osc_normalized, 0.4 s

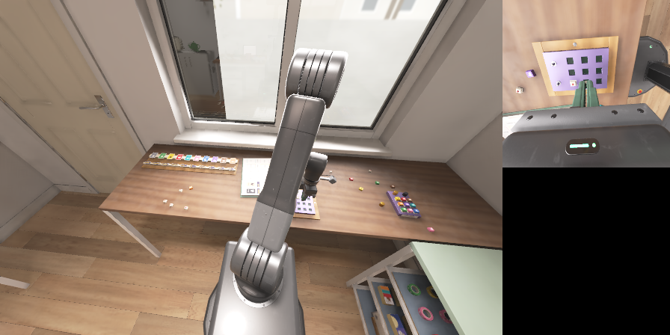R 411 -198 72, 0 0 -100, -100 -1 0, 3. Base. Camera -87 8 739, 71 7 -70, 10 -100 0

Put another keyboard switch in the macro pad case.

[0.006, 0.065, -0.058, -0.005, 0.004, -0.030, 1.00, 0.000, 0.000, 0.000]
